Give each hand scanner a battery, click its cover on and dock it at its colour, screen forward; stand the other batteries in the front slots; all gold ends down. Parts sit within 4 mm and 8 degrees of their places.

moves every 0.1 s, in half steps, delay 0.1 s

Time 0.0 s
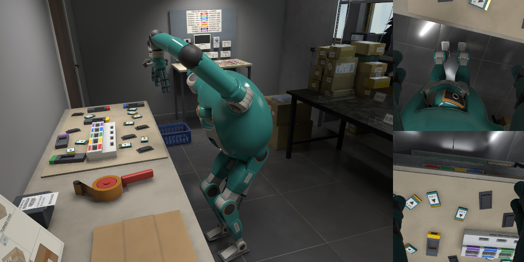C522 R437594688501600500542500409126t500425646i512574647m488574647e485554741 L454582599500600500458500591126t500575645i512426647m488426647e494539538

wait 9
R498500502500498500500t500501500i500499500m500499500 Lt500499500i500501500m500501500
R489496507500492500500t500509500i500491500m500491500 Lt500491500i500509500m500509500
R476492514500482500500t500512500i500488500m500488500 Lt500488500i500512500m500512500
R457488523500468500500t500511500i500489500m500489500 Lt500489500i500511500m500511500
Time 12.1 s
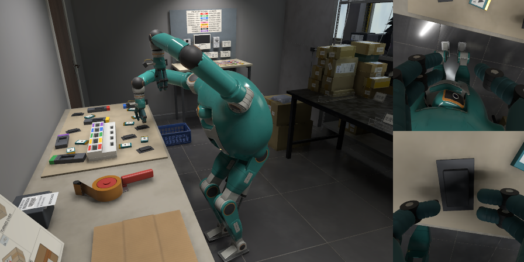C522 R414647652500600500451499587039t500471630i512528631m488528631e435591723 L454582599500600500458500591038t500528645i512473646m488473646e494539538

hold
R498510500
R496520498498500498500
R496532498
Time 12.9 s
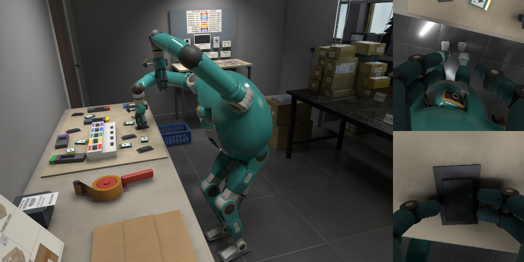C522 R414656651501600500451501587038t500472630i512527631m488527631e435595723 L454582599500600500458500591038t500528645i512473646m488473646e494539538

R500506500i500495500m500495500
R500504500t500498500i500495500m500495500
Ri500499500m500499500
Rt500501498i500499499
Rt500503498i500499499m500499499
Ri500498499
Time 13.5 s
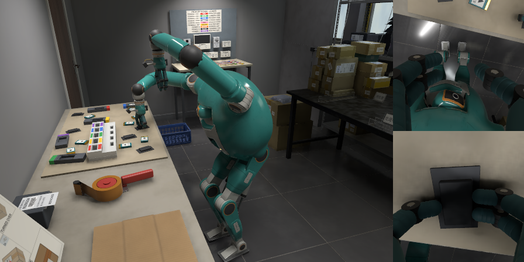C522 R414657652500600500451501587032t500474629i512523630m488523630e435595723 L454582599500600500458500591038t500528645i512473646m488473646e494539538

R500494502500504500500t500503499i500496499m500497499
R497484510500510500500t500503500m500497500
R489468531500528500500i500497500
R482456556500552500500
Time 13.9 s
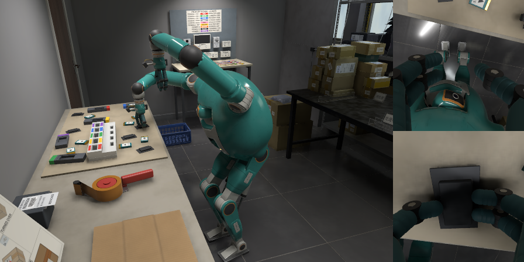C522 R413653654500600500460500592030t500474629i512522630m488522630e437592725 L454582599500600500458500591038t500528645i512473646m488473646e494539538

R473452582500576500500
R467458599500592498500i500497499m500497499
R464468609500600498500
R462480612500600498500
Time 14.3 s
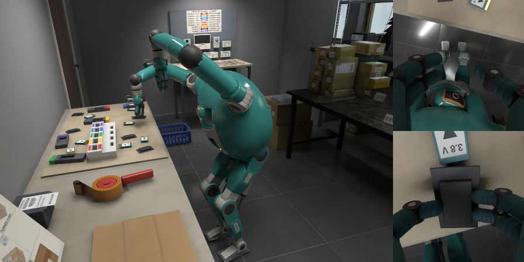C522 R406644675500600500524500597030t500474630i512522631m488522630e449579735 L454582599500600500458500591038t500528645i512473646m488473646e494539538

R461490614500602500500
R461498616500602500500
R461502616500602500500
R461502616502602498500
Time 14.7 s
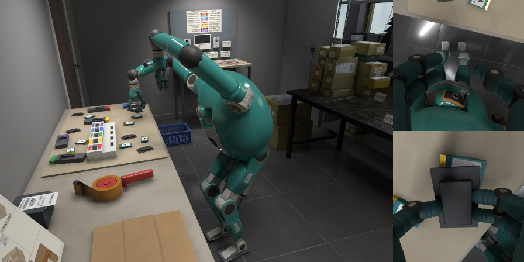C522 R397643703500600499590500545030t500474630i512522631m488522630e460569739 L454582599500600500458500591038t500528645i512473646m488473646e494539538

R461500616502602498500
R461500618500602500500
R461502618500602500500
R461504616502602500500
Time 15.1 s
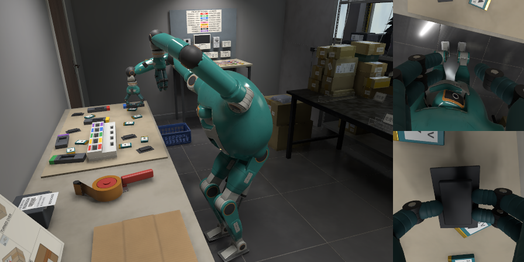C522 R389643728501600499595499469030t500474630i512522631m488522630e461568739 L454582599500600500458500591038t500528645i512473646m488473646e494539538

R461508614502602500500
R462510612502600500500
R464514609502596500500
R467516599502586500500
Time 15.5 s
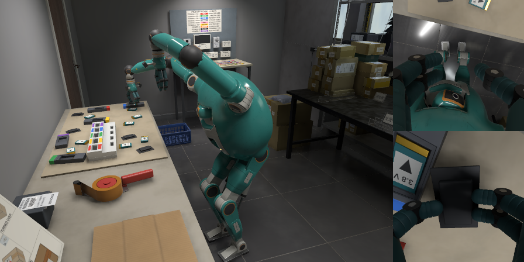C522 R382645749500600500557499418030t500474630i512522631m488522630e455577738 L454582599500600500458500591038t500528645i512473646m488473646e494539538

R476512572502564500500e461548486
R483508544502542500500e468532484
R492502521502520502500e485510492
R497502508
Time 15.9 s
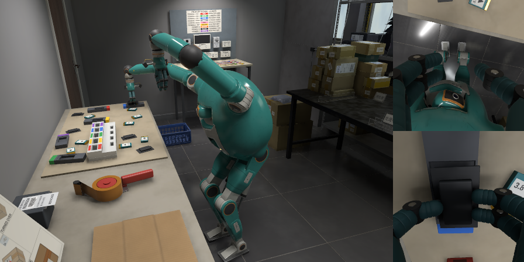C522 R378647761500600500525500403030t500474630i512522631m488522630e448584735 L454582599500600500458500591038t500528645i512473646m488473646e494539538

R500498502502500500500
hold
hold
R500506500
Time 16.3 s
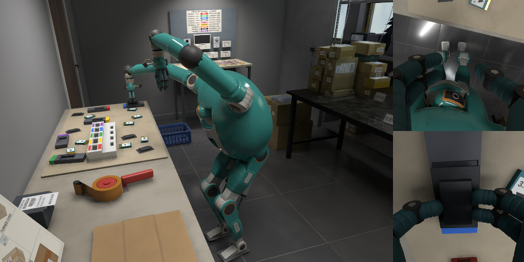C522 R378647761500600500525500403030t500474630i512522631m488522630e448584735 L454582599500600500458500591038t500528645i512473646m488473646e494539538

R502510502
R502516502498500500500
R502516500
R500516500
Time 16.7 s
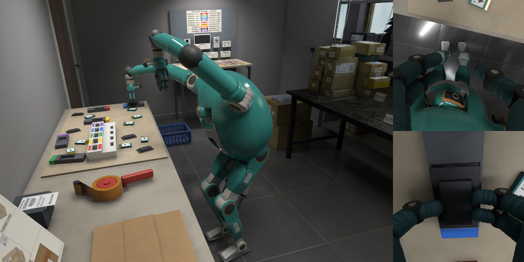C522 R379650761500600499525499403030t500474630i512522631m488522630e448585735 L454582599500600500458500591038t500528645i512473646m488473646e494539538

R500512500
R500518500
R500524500
R500530500
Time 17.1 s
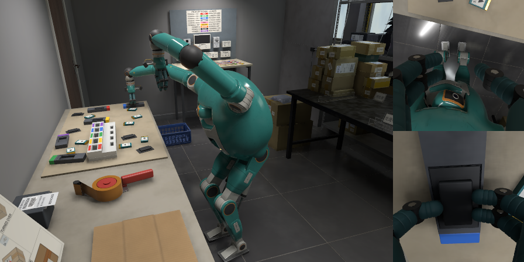C522 R379651761499600500525500403030t500474629i512522630m488522630e448586736 L455582598500600500458500591038t500528645i512473646m488473646e494539538

R500534500
R500534500
R500530500
R500514500
R500498500i500498501m500498501
